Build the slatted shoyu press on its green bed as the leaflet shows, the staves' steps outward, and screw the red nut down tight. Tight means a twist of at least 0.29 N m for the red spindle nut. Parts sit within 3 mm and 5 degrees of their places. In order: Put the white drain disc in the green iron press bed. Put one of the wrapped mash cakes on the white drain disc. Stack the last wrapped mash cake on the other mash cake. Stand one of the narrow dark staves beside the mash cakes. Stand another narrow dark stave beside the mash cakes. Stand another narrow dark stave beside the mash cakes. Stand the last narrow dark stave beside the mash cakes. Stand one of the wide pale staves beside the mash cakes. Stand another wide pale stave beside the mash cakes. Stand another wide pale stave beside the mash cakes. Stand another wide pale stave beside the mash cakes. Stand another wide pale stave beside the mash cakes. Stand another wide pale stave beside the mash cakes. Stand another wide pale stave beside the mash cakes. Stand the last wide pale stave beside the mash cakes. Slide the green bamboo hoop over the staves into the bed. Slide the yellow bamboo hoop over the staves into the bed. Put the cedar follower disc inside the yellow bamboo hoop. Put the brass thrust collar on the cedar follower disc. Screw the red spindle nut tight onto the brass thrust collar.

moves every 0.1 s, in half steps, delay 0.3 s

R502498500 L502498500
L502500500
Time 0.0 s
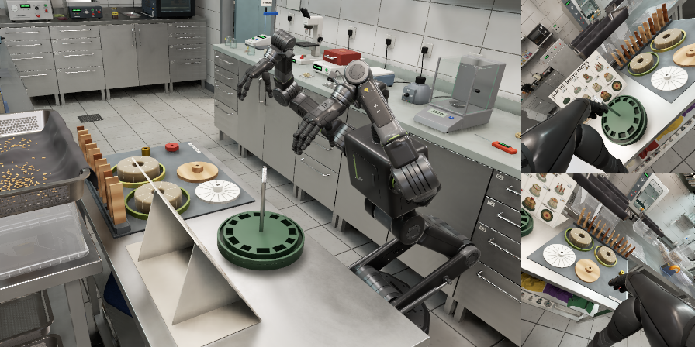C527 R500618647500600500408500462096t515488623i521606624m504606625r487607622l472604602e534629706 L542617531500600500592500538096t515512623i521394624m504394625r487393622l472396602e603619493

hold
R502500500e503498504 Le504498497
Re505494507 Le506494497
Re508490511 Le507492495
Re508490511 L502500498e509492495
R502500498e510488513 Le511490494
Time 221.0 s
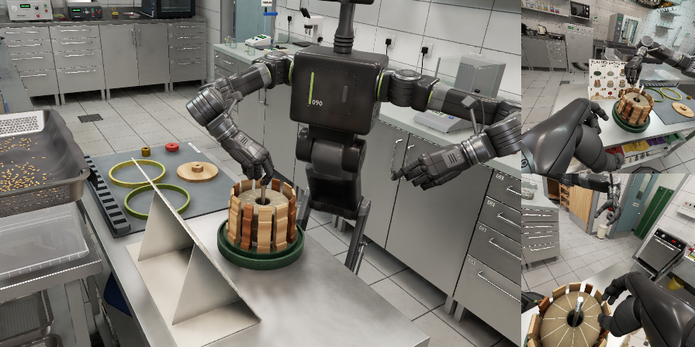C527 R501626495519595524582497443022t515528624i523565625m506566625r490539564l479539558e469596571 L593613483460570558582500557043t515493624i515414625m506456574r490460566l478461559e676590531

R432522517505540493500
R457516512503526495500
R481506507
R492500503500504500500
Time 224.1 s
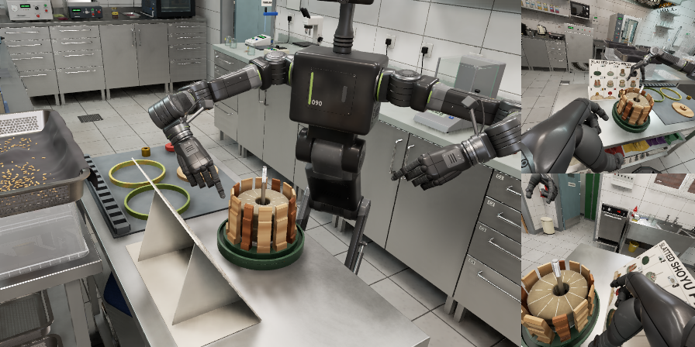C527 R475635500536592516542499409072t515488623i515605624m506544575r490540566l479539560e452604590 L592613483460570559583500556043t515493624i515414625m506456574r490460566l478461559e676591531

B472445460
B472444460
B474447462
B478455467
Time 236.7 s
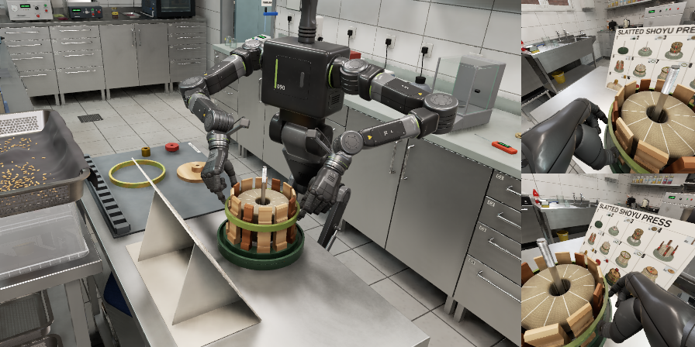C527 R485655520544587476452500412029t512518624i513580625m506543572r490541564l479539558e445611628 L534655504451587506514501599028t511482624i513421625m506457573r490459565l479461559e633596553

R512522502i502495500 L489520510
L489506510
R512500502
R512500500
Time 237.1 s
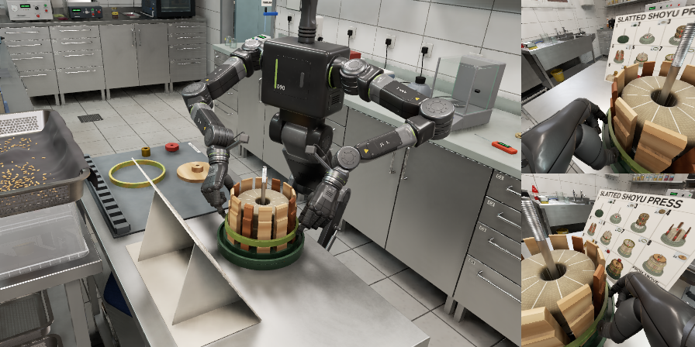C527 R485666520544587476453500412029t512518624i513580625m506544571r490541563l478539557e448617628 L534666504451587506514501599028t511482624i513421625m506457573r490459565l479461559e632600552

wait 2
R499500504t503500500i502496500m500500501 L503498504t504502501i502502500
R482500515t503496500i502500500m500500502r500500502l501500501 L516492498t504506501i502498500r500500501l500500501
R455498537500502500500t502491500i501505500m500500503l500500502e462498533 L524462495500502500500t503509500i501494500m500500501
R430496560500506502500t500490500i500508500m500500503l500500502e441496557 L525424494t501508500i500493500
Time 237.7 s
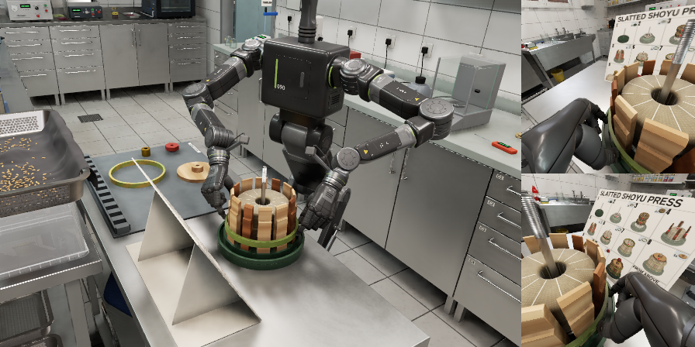C527 R485666520544587476453499412029t512518624i513580625m506544570r490541563l478539557e448618628 L534666504450587506514501599029t511482624i513420625m506457573r490459565l479461559e631600552

R412494583500510502500r500500502l500500502e430496578 L514388500
R408494595500512500500e430500592 L503370504
R407494600500512500500e435496598 L489362510t500501500
R409498599502512502500e445496598 L478368519500504500500
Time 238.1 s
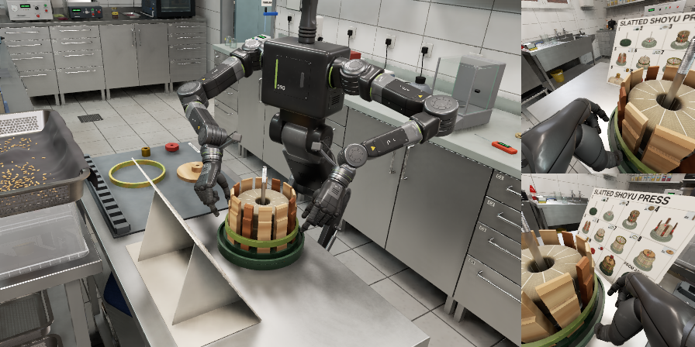C527 R477666526543587475451499413038t515510624i515584625m506543573r490541564l478539559e441618635 L538660503450586507515501599039t515490624i515416625m506457574r490459566l479461559e635597555

R407496600502512502500e451488600 L456380532500506498500
R408496597502512502500e459484600 L434398547500508498500
R407496600502512502500e466482602 L412424563502510498500
R409496599502512502500e472478601 L401450570500512498500e423492452
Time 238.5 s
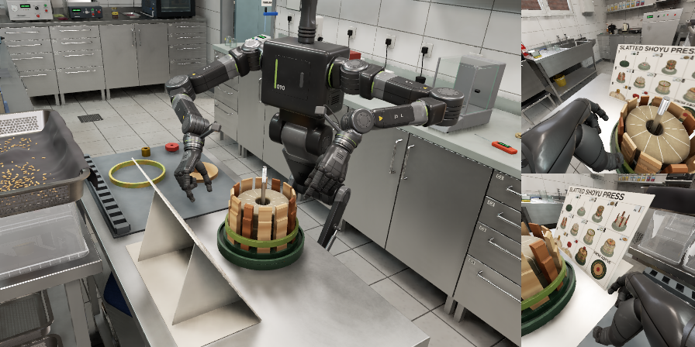C527 R458666545540587472444499417043t515507624i515586625m506543574r490541566l479539560e427617654 L536634504450586507515501599042t515493624i515414625m506457574r490459566l479461560e638591556

R407498600502512502500e477474600 L391476576500514498500
R408496597502512502500 L390486578500512498500
R408496597502512500500 L390496580500512498500
R409496599502512500500 L390496580500512498500
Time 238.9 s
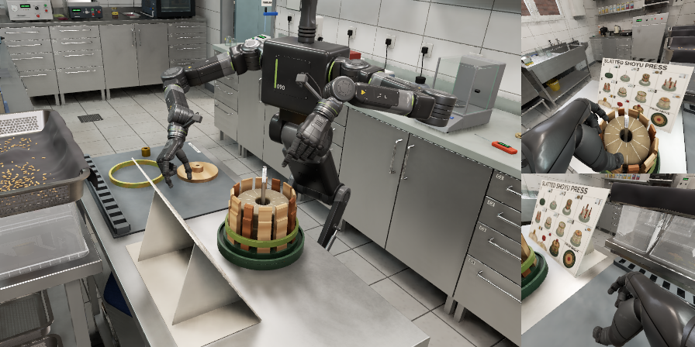C527 R439665564536588470437499422043t515507624i515586625m506543574r490541566l479539560e420614675 L520618515452587510522501598042t515493624i515414625m506457574r490459566l479461560e626590548

R409496601502512502500 L390500580500514498500
R411494599502512502500 L390502580500514498500e376494483
R411496599502512502500 L392510578498512498500
R410496597502512502500 L395518575498512498500
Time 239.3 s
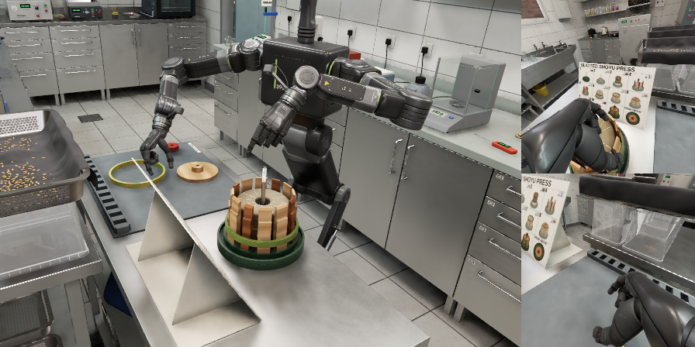C527 R420665583533589468430500428043t515507624i515586625m506543574r490541566l479539560e417608694 L498617530455588514530500595042t515493624i515414625m506457574r490459566l479461560e605591539

R410498597504514501500 L397532575500512498500
R412496595502514502500 L399540572500512500500e391518517
R416500592502512502500 L403552570500512500500e396520524
R425504583502510502500 L408560565498510500500
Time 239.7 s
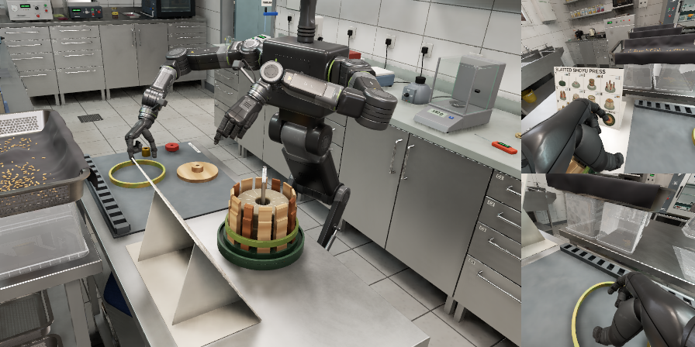C527 R401665603529590466424500434043t515507624i515586625m506543574r490541566l479539560e419602710 L475619545458589518539500592042t515493624i515414625m506457574r490459566l479461560e580591536

R451516555 L412570563498510500500
R478526527500504500500 L413578560500510500500
R497520506500502500500 L417582558500510500500e416540550
L419582558498510500500e419536556
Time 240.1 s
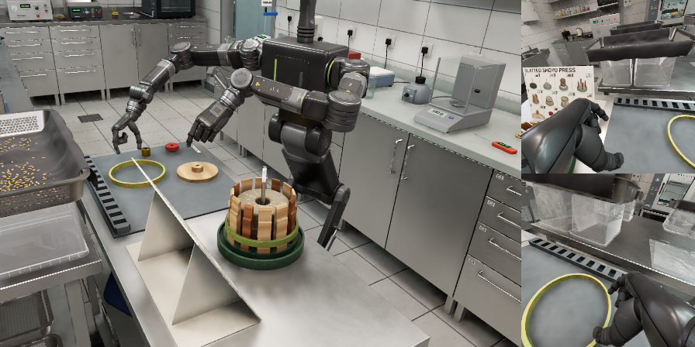C527 R383665621525590465419500441043t515507624i515586625m506543574r490541566l479539560e422598720 L454629559461590521547500589042t515493624i515414625m506457574r490459566l479461560e558595541

L419582558498510500500e420538564
L419584560498508500500e425540571
L425580555498508500500
L434576547498508500500
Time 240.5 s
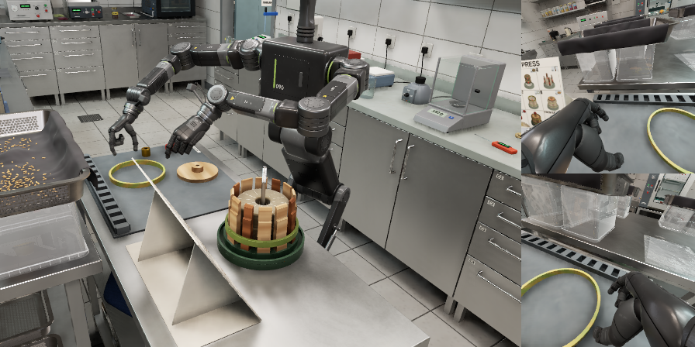C527 R379669624525590465418500443043t515507624i515586625m506543574r490541566l479539560e422599720 L436645571463590523553500585042t515493624i515414625m506457574r490459566l479461560e541603550

L459564528
L485546510
L501524496
L506508497
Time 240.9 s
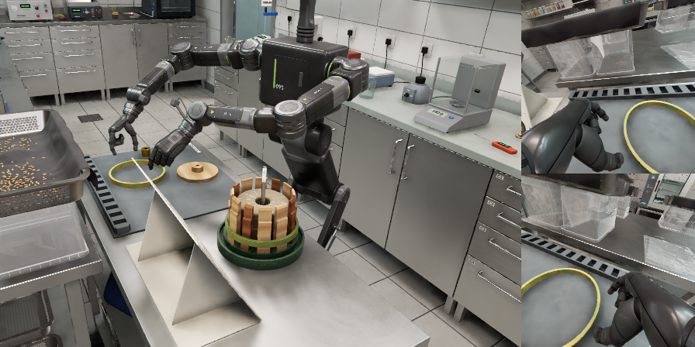C527 R379669624524590465418500443043t515507624i515586625m506543574r490541566l479539560e422599720 L420662583466591525558500581042t515493624i515414625m506457574r490459566l479461560e526611564

R504498499
hold
L502498500
hold
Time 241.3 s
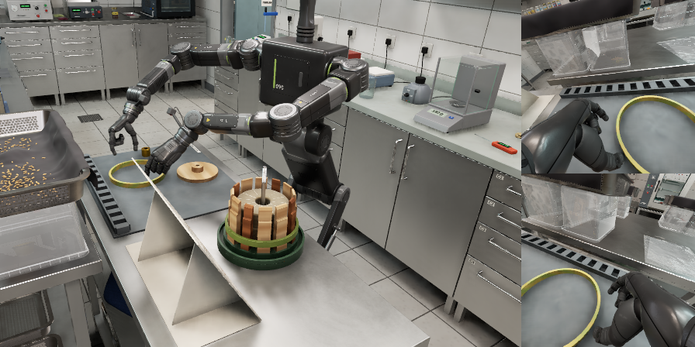C527 R379669624524591465418500443043t515507624i515586625m506543574r490541566l479539560e422599720 L418669584466591525559500581042t515493624i515414625m506457574r490459566l479461560e525615568

hold
R504508499t500502500i500498500 L505508503t500499500i500502500
R506520499 L505522507t500494500i500506500m500500499r500500499l500500499
R508538497e494508485 L501540510t500499500i500501500m500499500r500501500l500501500
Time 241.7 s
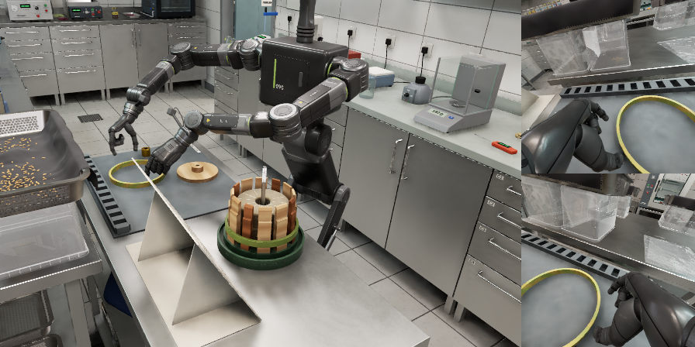C527 R379669624524590465418500443043t515507624i515586625m506543574r490541566l479539560e422599720 L418669584466591525559500581042t515493624i515414625m506457574r490459566l479461560e525615568

R509548495 L497548508t500495500i500505500m500500499r500500499l500500499
R513536490 L493536511t500501500i500498500m500500501r500500501l500500501
R516520488 L490518514e481502527
R518502485 L490502516
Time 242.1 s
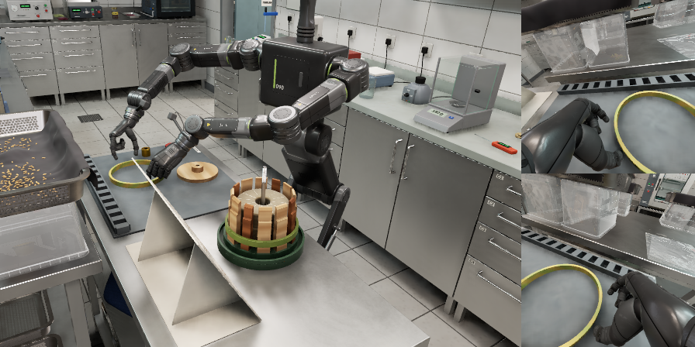C527 R380675624525590465418500443040t515509624i515584625m506543574r490541566l479539560e422600719 L418675585466591525559500581038t515490625i515417625m506456574r490460566l479461559e524617570

R516498488 L492498513
R513496490t501500501 Lt501501500
Rt502501501i502498501 Li501500500
Rt503501501i503497501 Lt504501500
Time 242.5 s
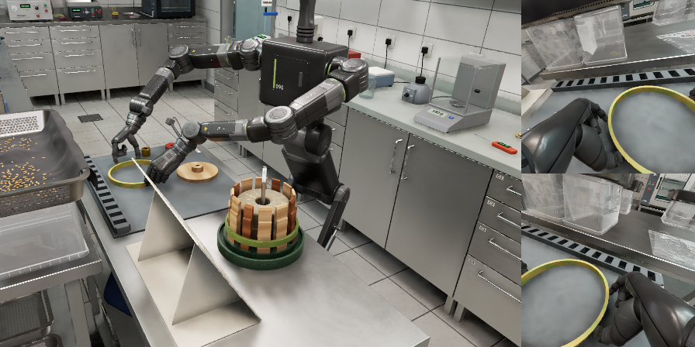C527 R382679622524591465418500443041t513509624i514586625m506543574r490541566l479539560e421602716 L415679587466591524558500581039t513490624i514416625m506457575r490460566l478461560e522619574

Rt503503500i503495500 Li502501500
R509498493t502508500i502490500m500500498r500500498l500500498
Rt502512499i502486500m500500497r500500497l501500497 Lt504501500
Rm500500497 Lt505501501
Rt503510499i503487500m500500497r500500497l501501497 Lt503495500i502506500
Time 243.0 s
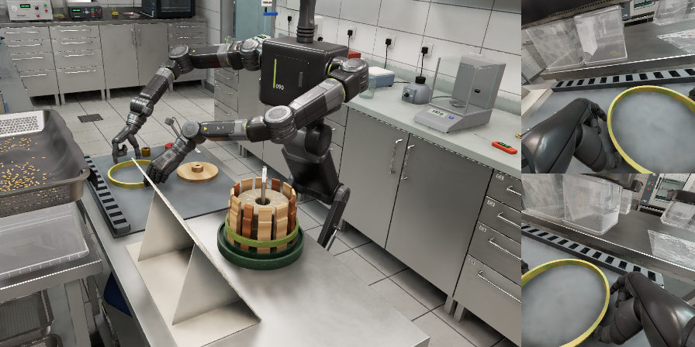C527 R382679621524591465418500443041t513509624i513587625m506543574r490541566l479539560e421602716 L415679587466591524558500582040t513491624i514415625m506457575r490460566l478461560e521619575

Rt504510499i503487499m500500497r499500497 Lt502496500i501506500
Ri503486499m500500497l500500498
R513496490t504510499i503486499m500500497r500500497l500500498 L497496510t503496500
R513488490t504509499i503487499m500500497l500500498 L498488512i502506501
